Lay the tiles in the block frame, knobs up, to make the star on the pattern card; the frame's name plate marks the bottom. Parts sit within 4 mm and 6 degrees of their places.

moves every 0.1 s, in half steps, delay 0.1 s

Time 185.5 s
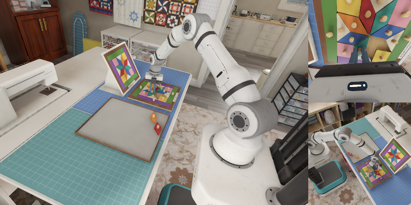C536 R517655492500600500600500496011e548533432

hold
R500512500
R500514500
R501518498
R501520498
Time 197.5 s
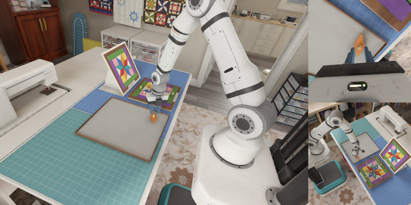C536 R521653434500600500595500530028e543508408

R500512500
hold
hold
R500522500
R500532500
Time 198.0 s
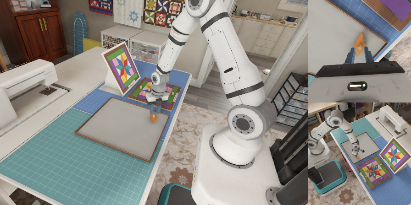C536 R521653434500600500595500530028e543508407

R499538502
R499536502500500500472
R500530500
R500520500
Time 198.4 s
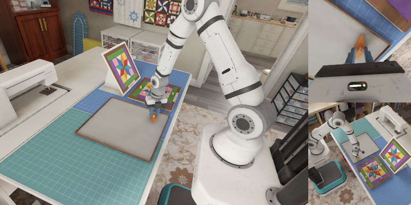C536 R521658434500600500595500530022e541512410

hold
hold
hold
R500496500
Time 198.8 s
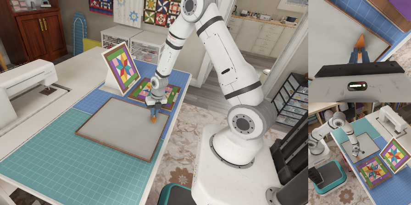C536 R521659434500600500595500530011e541513411

R500480500
R503468503500498500500
R505466510500494500500
R507474529500488500500
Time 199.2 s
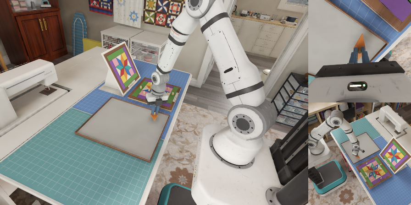C536 R521652435500600500595500531011e543509408

R511486552500480500500
R517498575500472500500
R520504591500466500500
R522506598500464500500
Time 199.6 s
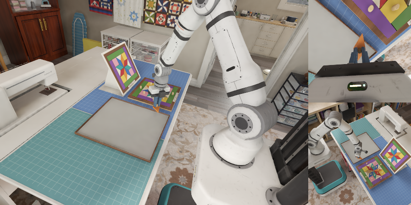C536 R524647447500600500588500547011e549507410

R525508600501462498500
R525512600501462498500
R522512600501462498500
R521512596501462498500
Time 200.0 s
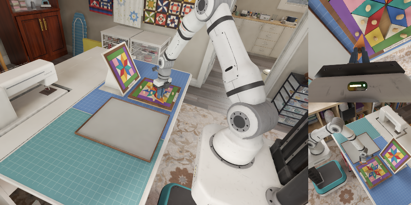C536 R529646469500600499571500570011e554512419

R521514589500466500500
R519518576502472501500
R515522563503476500500
R509528545501482498500
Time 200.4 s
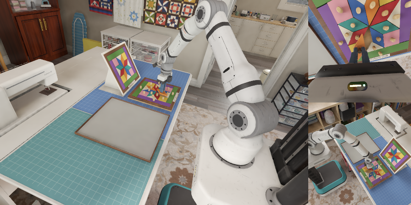C536 R534648487500600500553501585011e558520428

R507534529500488500500
R504538517
R502536507502498501500
R500532503
